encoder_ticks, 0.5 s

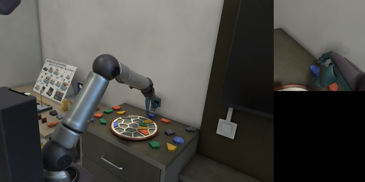R joints 20 33 16 81 -10 27 -1, 690 -65 41, 6 -1 -100, 100 -3 6, 49, tips 15 15 124, 23 79 126, 7 79 126, -10 40 66, -21 39 60. Torso joints 533. Base. Camera -351 -512 548, 84 44 -32, 48 -87 6
2271,2429,2233,2971,1940,2350,2039,49,15,15,124,23,79,126,7,79,126,-10,40,66,-21,39,60,533,0,0,2048

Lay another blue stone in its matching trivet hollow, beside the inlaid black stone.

2267,2451,2227,2973,1936,2326,2041,36,15,25,123,23,74,125,7,73,125,-10,40,64,-21,39,58,533,0,0,2048
